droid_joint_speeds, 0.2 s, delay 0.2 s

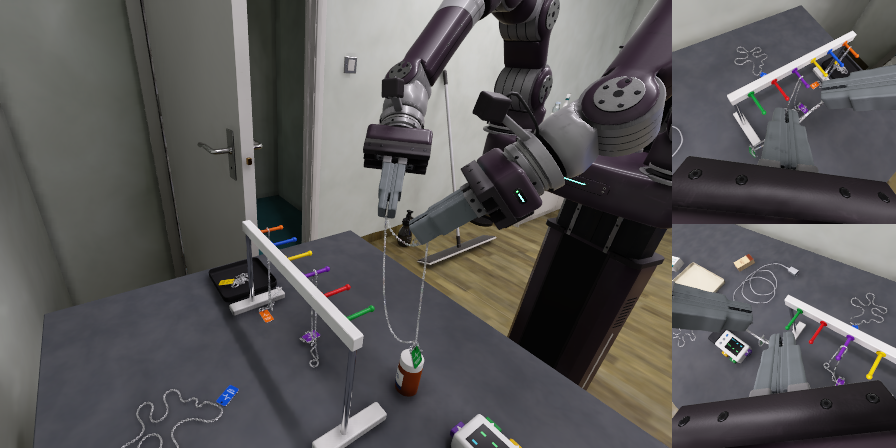R joints -20 26 39 71 90 27 64, 571 102 1107, 42 63 -65, 83 -55 0, 2. L joints 10 4 57 82 96 29 54, 557 171 1104, 64 -37 -67, -49 -87 1, 2. Torso joints 825. Base. Camera 804 481 1292, -34 -83 -44, -93 35 6

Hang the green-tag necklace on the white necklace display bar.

[-0.03, 0.06, -0.02, -0.07, 0.00, 0.00, 0.02, 0.96, 0.05, 0.01, 0.01, -0.03, 0.03, 0.01, 0.00, 0.96, 0.000, 0.000, 0.000, 0.00]
